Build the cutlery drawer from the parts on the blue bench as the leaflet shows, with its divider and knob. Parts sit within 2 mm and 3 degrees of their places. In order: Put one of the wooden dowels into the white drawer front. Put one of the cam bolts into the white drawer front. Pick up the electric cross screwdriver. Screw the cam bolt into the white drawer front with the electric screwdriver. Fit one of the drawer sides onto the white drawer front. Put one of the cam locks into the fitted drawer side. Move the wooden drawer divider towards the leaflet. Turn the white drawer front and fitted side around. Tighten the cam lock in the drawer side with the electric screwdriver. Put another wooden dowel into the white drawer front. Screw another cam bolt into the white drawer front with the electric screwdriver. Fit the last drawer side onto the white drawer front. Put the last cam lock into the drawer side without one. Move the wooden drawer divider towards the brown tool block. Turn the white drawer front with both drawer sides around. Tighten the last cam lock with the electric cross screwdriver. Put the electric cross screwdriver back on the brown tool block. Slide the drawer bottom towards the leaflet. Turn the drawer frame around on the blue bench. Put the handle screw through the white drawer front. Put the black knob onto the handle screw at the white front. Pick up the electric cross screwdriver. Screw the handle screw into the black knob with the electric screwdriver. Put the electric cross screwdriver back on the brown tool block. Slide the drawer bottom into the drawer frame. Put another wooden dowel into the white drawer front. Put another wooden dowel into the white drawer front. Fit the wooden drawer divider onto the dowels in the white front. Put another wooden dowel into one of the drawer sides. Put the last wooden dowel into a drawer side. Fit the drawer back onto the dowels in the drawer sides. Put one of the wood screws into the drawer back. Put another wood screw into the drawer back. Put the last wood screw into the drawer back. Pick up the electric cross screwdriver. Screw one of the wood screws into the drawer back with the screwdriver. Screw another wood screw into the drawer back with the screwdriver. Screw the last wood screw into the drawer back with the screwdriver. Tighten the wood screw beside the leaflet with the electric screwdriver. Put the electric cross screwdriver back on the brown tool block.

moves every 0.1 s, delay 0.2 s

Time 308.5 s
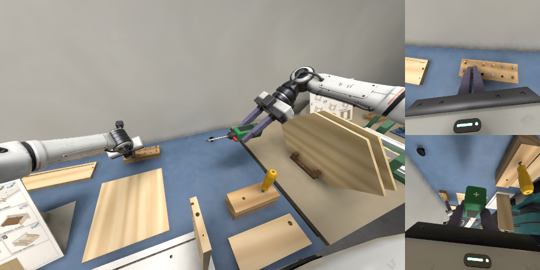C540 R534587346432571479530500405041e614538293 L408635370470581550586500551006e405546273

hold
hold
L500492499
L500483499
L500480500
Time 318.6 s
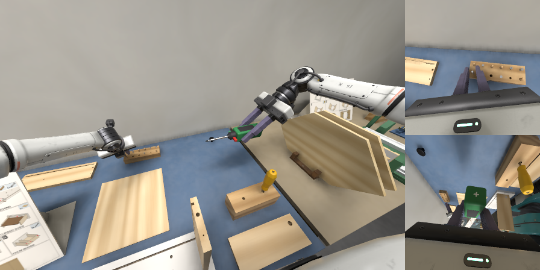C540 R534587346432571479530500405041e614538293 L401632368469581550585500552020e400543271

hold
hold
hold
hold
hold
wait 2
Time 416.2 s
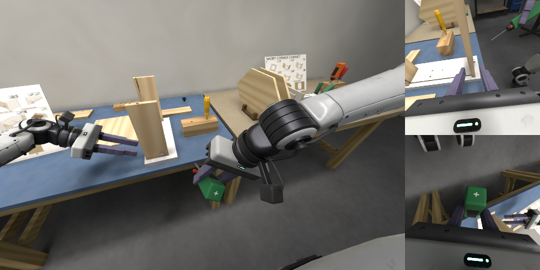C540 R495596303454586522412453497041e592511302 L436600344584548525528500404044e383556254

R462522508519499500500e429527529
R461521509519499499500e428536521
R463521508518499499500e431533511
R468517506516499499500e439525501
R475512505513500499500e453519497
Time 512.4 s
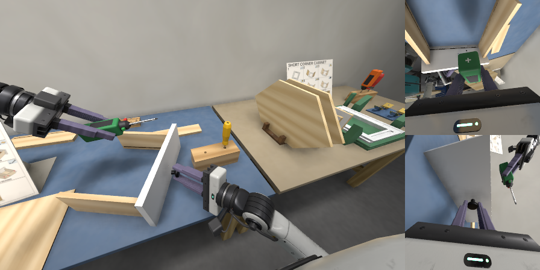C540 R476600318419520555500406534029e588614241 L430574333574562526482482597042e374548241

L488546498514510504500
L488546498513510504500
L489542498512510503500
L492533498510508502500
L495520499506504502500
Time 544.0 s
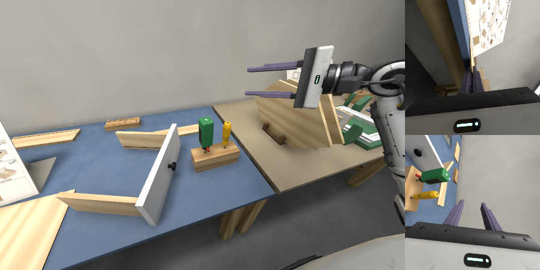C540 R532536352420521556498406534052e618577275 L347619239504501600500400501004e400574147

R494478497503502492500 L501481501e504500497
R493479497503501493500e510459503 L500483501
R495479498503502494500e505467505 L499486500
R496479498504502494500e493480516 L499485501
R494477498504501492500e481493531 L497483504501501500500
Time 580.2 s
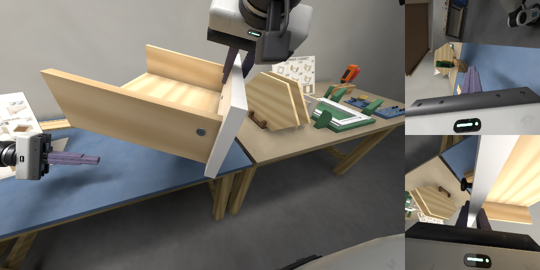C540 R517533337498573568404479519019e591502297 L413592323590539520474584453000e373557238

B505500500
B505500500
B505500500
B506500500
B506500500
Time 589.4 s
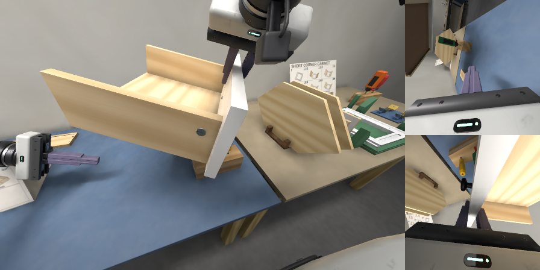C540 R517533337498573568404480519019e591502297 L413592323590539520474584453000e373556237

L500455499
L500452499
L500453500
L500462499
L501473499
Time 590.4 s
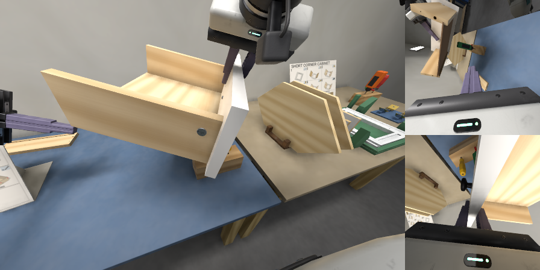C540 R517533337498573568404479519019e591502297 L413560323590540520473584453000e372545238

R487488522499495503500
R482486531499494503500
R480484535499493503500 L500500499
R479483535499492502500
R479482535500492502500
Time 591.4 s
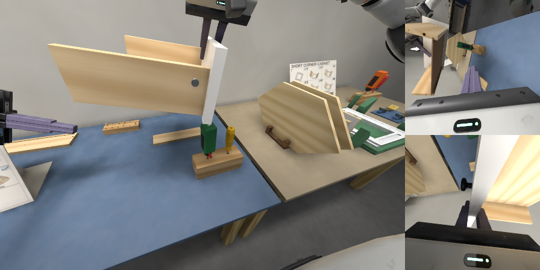C540 R501522369486575564401486494019e573503305 L413560323590539520473584453000e372545237

R467503520500488502500e473505508
R466515505500488502500e483508508
R468524490500489502500e494511508
R471528481499490502500e498511508
R474530479498490502500e497510508
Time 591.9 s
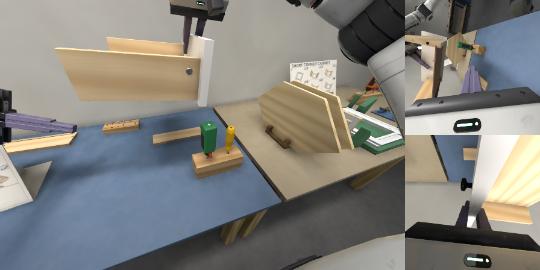C540 R485526381476575562404490475019e563506308 L413559323590539520474584453000e372544237

R475530479497491502500e495510508
R475530479498491501500e492511508
R474530479498491501500e491512508
R475531479498491501500
R476530480497491501500
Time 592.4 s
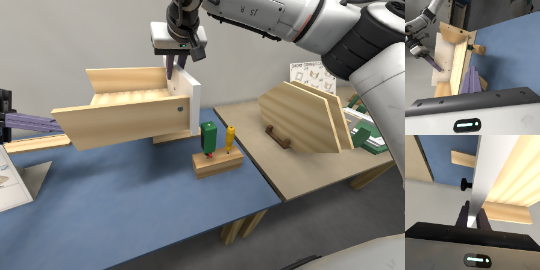C540 R470544372468574560409495458019e562513312 L413559323590539520474584453000e372545238

R476530480497491501500
R475529480498491501500
R475530480498491501500
R476530480498491500500
R476530480498491500500
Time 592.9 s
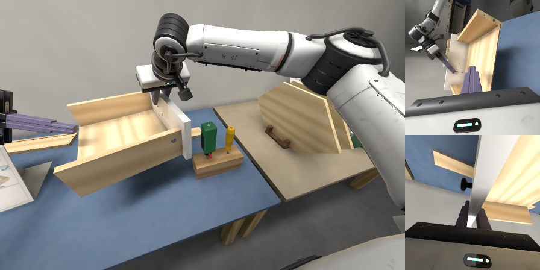C540 R456563363460573556417498444019e557521315 L413560323590539520474584453000e372545238

R476530480498491500500
R477529480498492501500
R480524482498493501500
R485519485497494500500
R492508491e488499499
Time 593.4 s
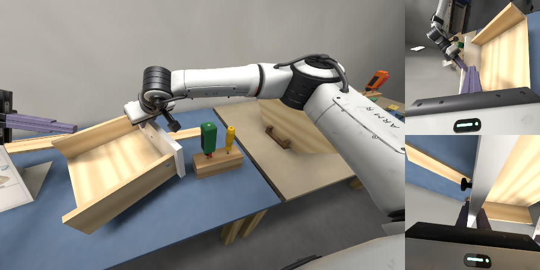C540 R443582354453571552427502432019e549530316 L413560323590539520474584453000e372545238

R499500496496499501500e493495499
Re497498499
hold
R501496498496500501500
R501497497496500500500
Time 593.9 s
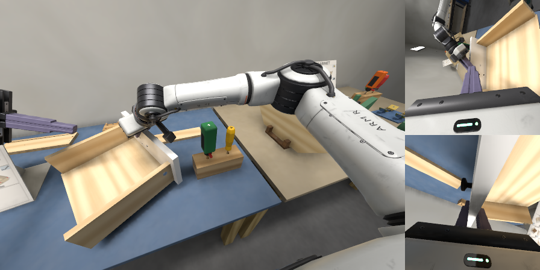C540 R439586351452572549430503428019e547529316 L413560323590539520474584453000e372545238

R501497497496500500500
R501496498496500500500
hold
hold
hold
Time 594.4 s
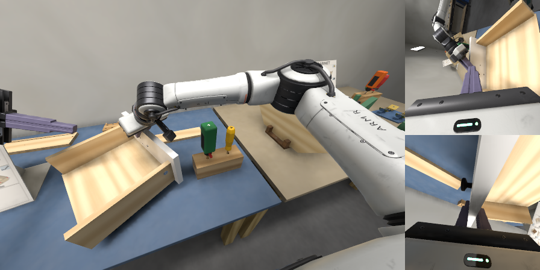C540 R439586351453574548431503428019e546529316 L413560323590539520474584453000e372545238

hold
hold
R501497498
R501499498
R501505497496500500500
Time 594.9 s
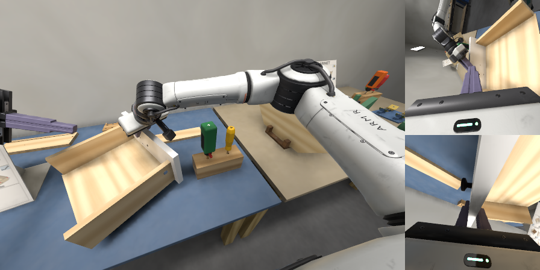C540 R439586351453574548431503428019e546529316 L413560323590539520474584453000e372545238

R501511497
R501514497
R501513498
R501511497
R500508497
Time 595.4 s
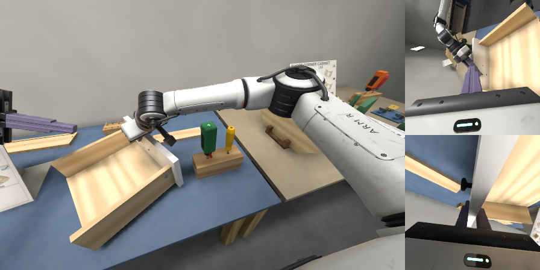C540 R439593351453574548431503428019e545533316 L413560323590539520474584453000e372545238

R501506497496501501500
R501504497
R501502498
R501501498
hold
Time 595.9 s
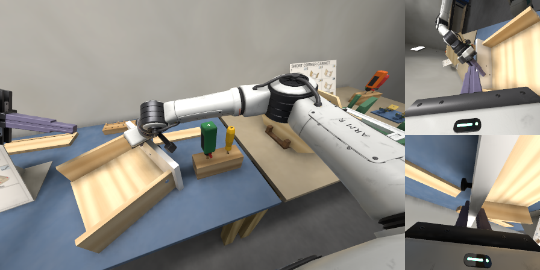C540 R439598351454575548430503429019e545535316 L413560323590539520474584453000e372545238

hold
R500501498501500500525
hold
hold
hold
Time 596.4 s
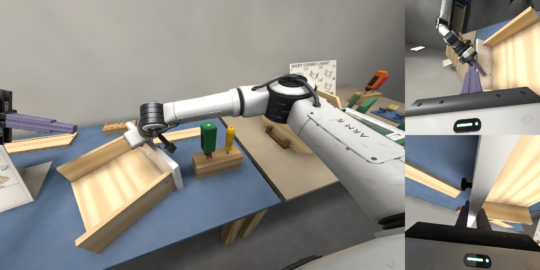C540 R439598351454575548430503428019e544536317 L413560323590539520474584453000e372545238

hold
hold
R503499499
R507491494
R511482489
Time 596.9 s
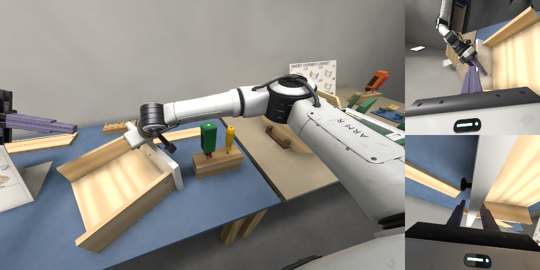C540 R439598351454574548430503429044e545536317 L413560323590539520474584453000e372545238

R513478486
R514477486
R516476488
R521477492
R528478500
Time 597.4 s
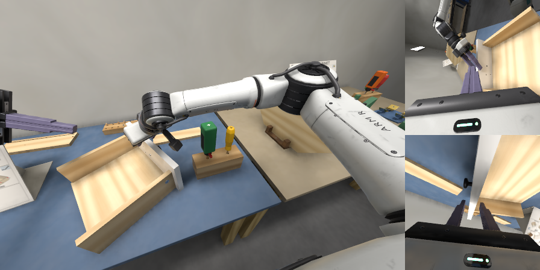C540 R447586344454574549430503429044e553529317 L413560323590539520474584453000e372545238

R536478508
R540478512e542488494
R540479512
R533483510
R522489507
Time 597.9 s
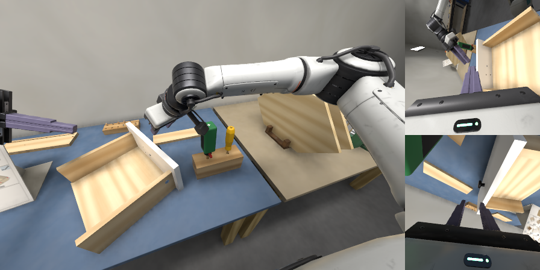C540 R466574347454574549430503428044e572523314 L413560323590539520474584453000e372545238

R510495504
hold
hold
R500500500
hold
hold
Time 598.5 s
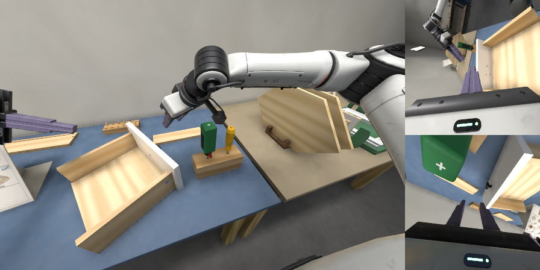C540 R472571349454575548430503429044e578523312 L413560323590539520474584453000e372545238

R500500501
hold
R500500501
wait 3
B506500500
B518500500
B533500500
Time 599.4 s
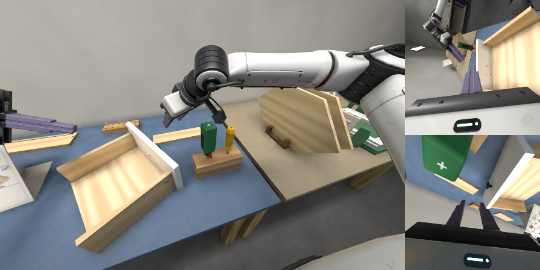C540 R472571350454574549430503429044e578523313 L413559323590539520473584453000e371545238

B546500500
B553500500
B555500499
B551500499
B542500500
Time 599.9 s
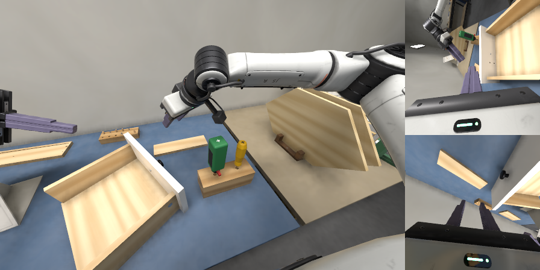C540 R472571349454575548430503429044e578523312 L413560323590539520474584453000e372545238

B528500500
B513500500
hold
hold
hold
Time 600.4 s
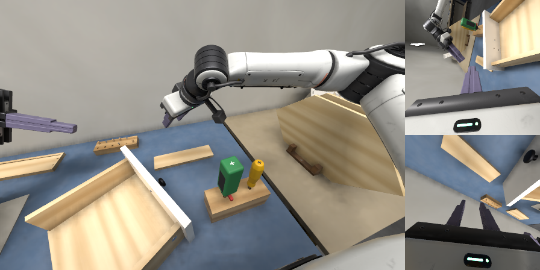C540 R472571349454575548430503429044e578523312 L413560323590539520473584453000e372545238

hold
hold
hold
L501506506495496500520
L501512513490492500500
L502515517488489500500
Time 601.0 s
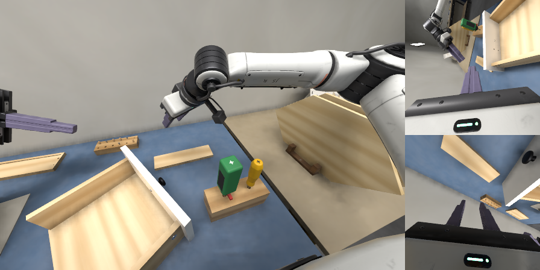C540 R472571349454575548430503429044e578523313 L413560323590539520474584452000e372545238

L501516518487488500500
L501517517487488500500
L501517518487488500500
L502516518488488499500
L501516518488487499500
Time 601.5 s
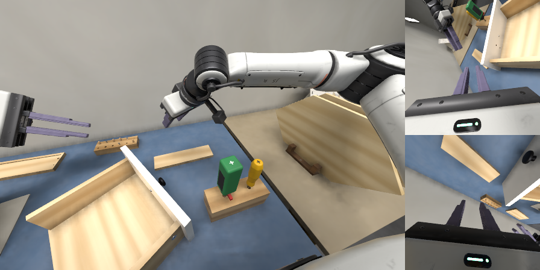C540 R472571349454575548430503429044e578523312 L414569333584545528486570430020e373545241

L501517518488487499500
L501516518488487499500
L501516518488487499500
L501516518489487498500
L501517518489486498500
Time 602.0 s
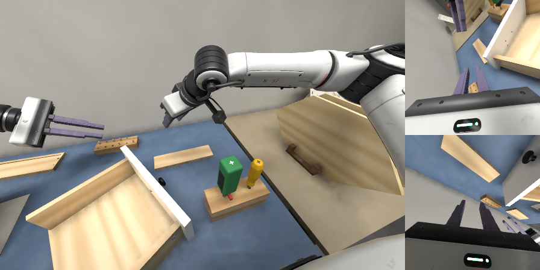C540 R472571349454575548430503429044e578523312 L414577342578551537507551414020e375546244

L501517517489486498500
L501516517490486498500
L500516517490486497500
L501516518490486497500
L501517518490486497500
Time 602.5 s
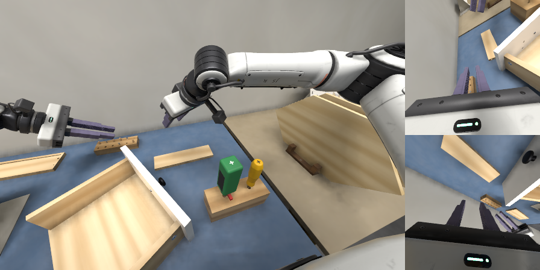C540 R472571349454575548430503429044e578523312 L415587352569557544532531410020e377546248

L501516518491486497500
L501516517491485496500
L500516517491485496500
L500516517491485496500
L501514516492487497500
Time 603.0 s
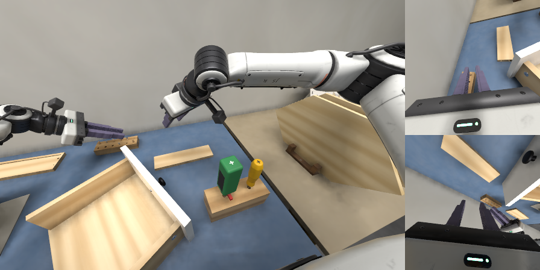C540 R472571349454575548430503429044e578523312 L416596362560561551557512419020e381547253

L500512513494489497500
L500507507497493498500
hold
hold
hold
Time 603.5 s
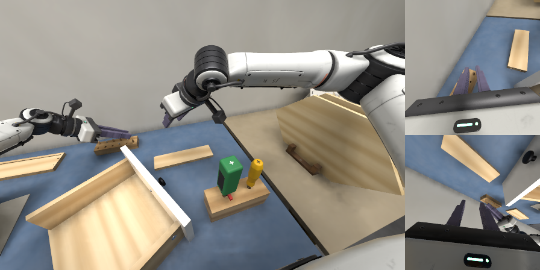C540 R472571349454575548430503429044e578523312 L416602368554564555572500430020e384548257

hold
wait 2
L503508503499500500500
L506516506
L506516505
L503512503
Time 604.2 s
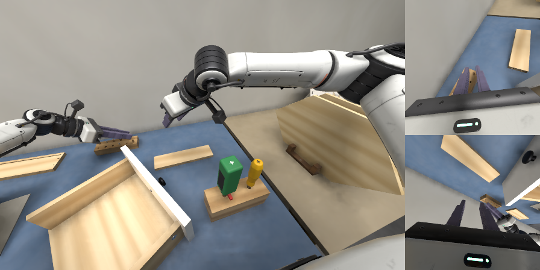C540 R472571349454575548430503429044e578523312 L418605369554564554572499430020e386549259

L501509501
L501508501
L500505501
L500502500
hold
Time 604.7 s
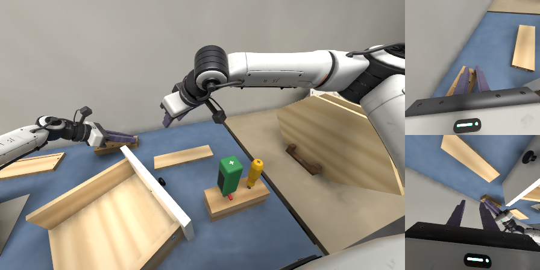C540 R472571349454575548430503429044e578523312 L418610370554564555572500430020e388552260

L500500500500501500480
hold
L501501500
hold
hold
hold
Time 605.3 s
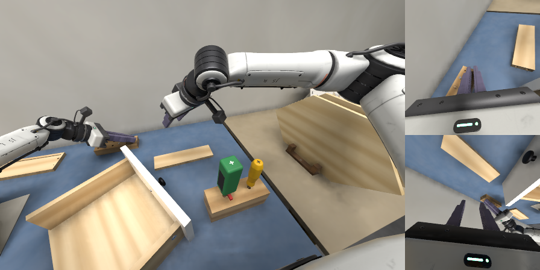C540 R472571349454575548430503429044e578523313 L419610370554564554571500430007e388552260

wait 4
R497509493495502501460 L500492500
R493518487489505501460 L500484500
R491522483486506502460 L499480500
R491522481485506502500 L499481499500500501500
R491524481485506501460 L497478497502502503500
